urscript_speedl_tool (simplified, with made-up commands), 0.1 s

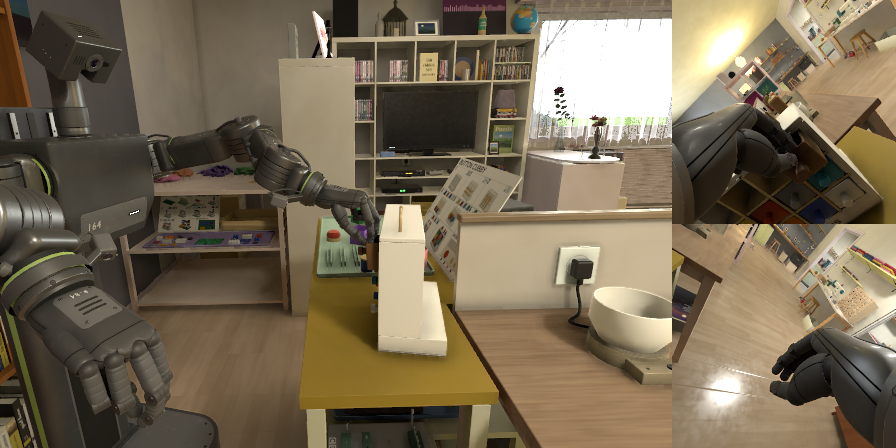R -176 247 290, 13 99 -6, 91 -14 -40, 6, tips 12 30 104, 20 49 106, 6 49 105, -8 34 55, -18 33 50. L 50 216 665, 42 91 -7, -89 42 18, 0, tips 13 -34 104, 20 -45 105, 5 -45 105, -9 -36 47, -18 -35 42. Base. Camera 1200, -1 27 96, 100 2 0

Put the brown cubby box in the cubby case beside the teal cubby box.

right: speedl(in_tool([0.000, 0.000, 0.000, 0.00, 0.00, 0.00]), a=5)
right: rq_move(234)
right: set_thumb([0.000, 0.000, 0.000])
right: set_index([0.000, 0.000, 0.000])
right: set_middle([0.000, 0.000, 0.000])
right: set_ring([0.000, 0.000, 0.000])
right: set_little([0.000, 0.000, 0.000])
left: speedl(in_tool([0.005, -0.015, -0.014, 0.31, -0.02, -0.17]), a=5)
left: rq_move(255)
left: set_thumb([0.000, 0.040, 0.010])
left: set_index([0.000, -0.022, 0.010])
left: set_middle([-0.001, -0.031, 0.010])
left: set_ring([0.000, 0.000, 0.000])
left: set_little([0.000, 0.000, 0.000])
set_base([0.000, 0.000, 0.00])
